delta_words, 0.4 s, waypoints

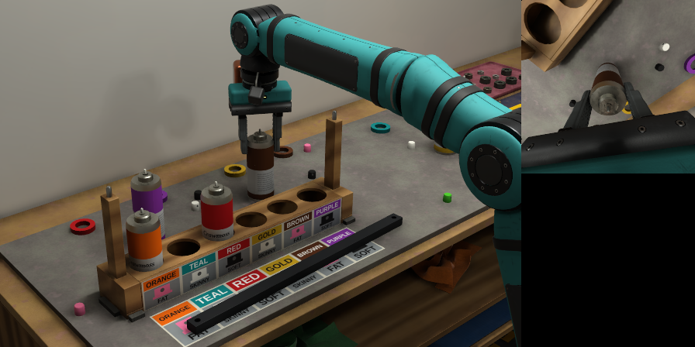R -6 617 1364, 0 100 0, -99 0 -16, 50. Base. Camera 738, 0 44 90, 100 1 0

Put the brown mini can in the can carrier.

R right 4 up 53 near 14 ccw 1 close 10 B500500500
